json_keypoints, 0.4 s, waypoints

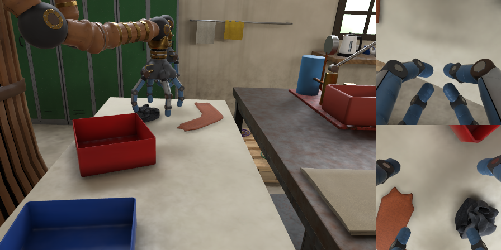R 494 197 99, 0 -1 -100, -57 82 0, 158, tips 0 -88 179, 89 0 179, 0 89 178, -89 0 179. L 448 548 101, 0 -1 -100, -14 -99 1, 30, tips 0 25 179, 25 0 179, 0 -25 179, -25 0 179. Camera 740 -857 442, -11 92 -36, 99 13 3
{"right": {"points": [494.7, 198.1, 218.8, 545.4, 124.3, 99.1, 443.3, 270.2, 98.4], "thumb": [0.0, -88.5, 179.3], "index": [89.1, 0.2, 178.6], "middle": [0.2, 89.2, 178.4], "ring": [-88.5, -0.1, 178.7]}, "left": {"points": [447.2, 549.7, 221.0, 444.2, 523.5, 101.2, 451.0, 573.2, 100.7], "thumb": [0.0, 25.1, 179.2], "index": [24.7, -0.2, 179.0], "middle": [0.1, -24.7, 178.8], "ring": [-25.2, 0.1, 179.2]}}

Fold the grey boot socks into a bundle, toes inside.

{"right": {"points": [476.0, 226.7, 218.1, 504.2, 141.6, 98.4, 446.9, 310.5, 97.7], "thumb": [0.0, -88.7, 179.2], "index": [89.2, -0.5, 178.6], "middle": [0.2, 89.1, 178.2], "ring": [-88.5, -0.1, 179.1]}, "left": {"points": [452.3, 577.6, 221.0, 448.7, 552.9, 101.0, 455.6, 602.6, 101.1], "thumb": [0.0, 25.3, 179.4], "index": [24.4, -0.2, 178.8], "middle": [-0.1, -25.5, 179.0], "ring": [-24.9, 0.2, 179.3]}}
